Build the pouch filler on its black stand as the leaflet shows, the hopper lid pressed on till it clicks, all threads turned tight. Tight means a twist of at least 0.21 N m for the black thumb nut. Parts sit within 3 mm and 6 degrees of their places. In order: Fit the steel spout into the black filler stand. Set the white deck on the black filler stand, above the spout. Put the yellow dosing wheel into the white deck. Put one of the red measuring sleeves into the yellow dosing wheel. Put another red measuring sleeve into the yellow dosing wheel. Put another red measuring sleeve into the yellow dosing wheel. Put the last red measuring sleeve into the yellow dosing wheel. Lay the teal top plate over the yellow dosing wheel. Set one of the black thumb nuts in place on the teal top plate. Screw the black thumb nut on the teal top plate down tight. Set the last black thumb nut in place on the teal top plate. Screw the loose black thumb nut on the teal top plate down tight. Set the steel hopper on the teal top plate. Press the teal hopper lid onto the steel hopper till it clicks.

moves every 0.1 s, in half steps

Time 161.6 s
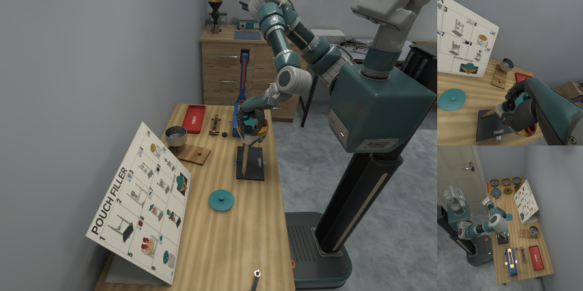C540 R528617413500600500418500558032t515524624i524570625m507573626r490541566l478539559e540535471

R526500529m499493498
R532500519
R528500512i499495499m500500501e508492508
R487498516i498493499m500502501e508502525
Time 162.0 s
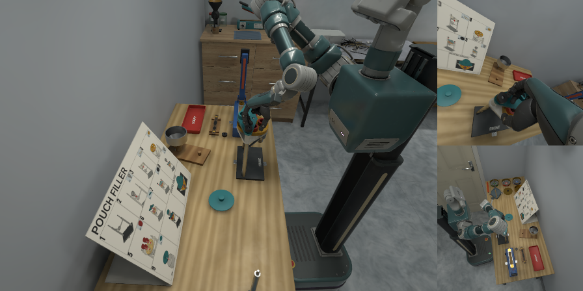C540 R532617417500600500418500558031t515524624i524574626m506568625r490541566l478539559e542534475

R448498521i498492499e506516542
R454500507
R485502483i500501500
R496500466i501502500
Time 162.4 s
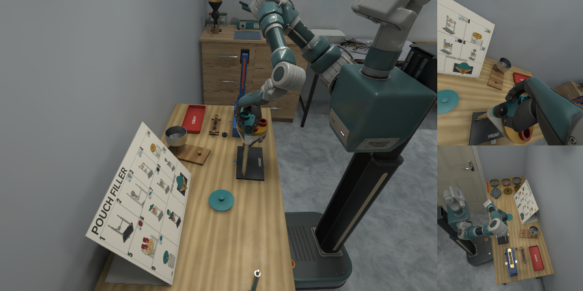C540 R525617417500600500418500558031t511522624i523568625m506569625r490541566l478539559e542536478

R487498466t504503500
R474498478t506504500
R474500486t507506500
R507500469t505508499
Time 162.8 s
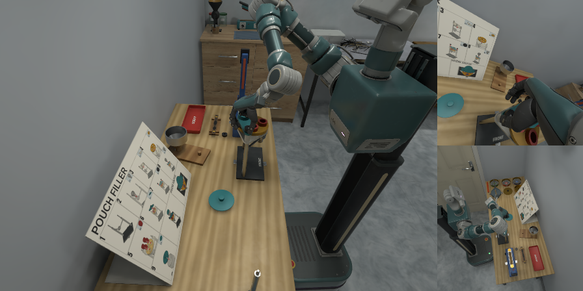C540 R521617413500600500419500558032t517522625i524569625m506569625r490541566l478539559e540536474

R541498451t502508499
R537498468t499502500
R514498505t498499500
R510500531t498498500m500497499
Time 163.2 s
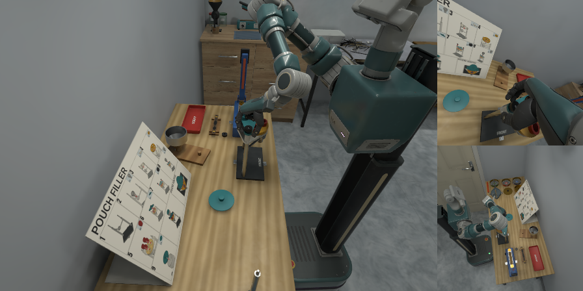C540 R526616409500600500418500558030t516526624i524569625m507572626r490541566l478539559e539535468

R519500536m500497499
R527500533t499499500m499495498e514494530
R526500529m499494498e513494528
R531500517i499498500m500495499e510494516
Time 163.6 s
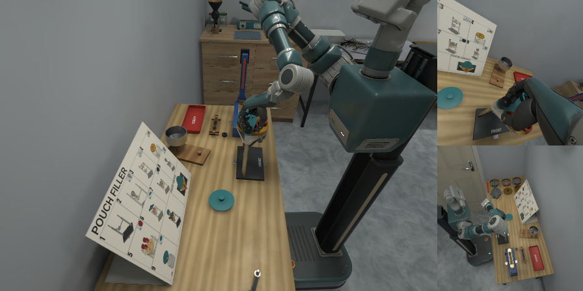C540 R530616416500600500418500558031t515525624i525573626m506568624r490541566l478539559e542534474

R527500510i499495500m500500501e506496509
R489500515m500502501
R448500523i499492499
R455500509
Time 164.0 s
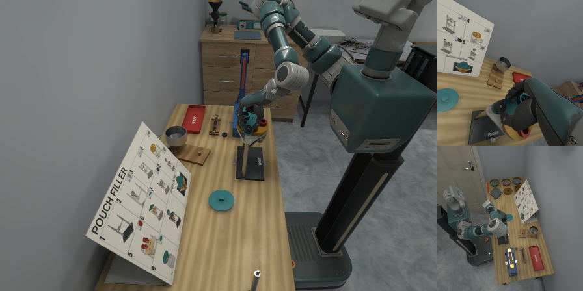C540 R526617419500600500419500558030t514523624i523568625m506569625r490541566l478539559e543535479

R485500483i500500499
R496498466i500502500
R487498464t505502500
R476498477t507503500
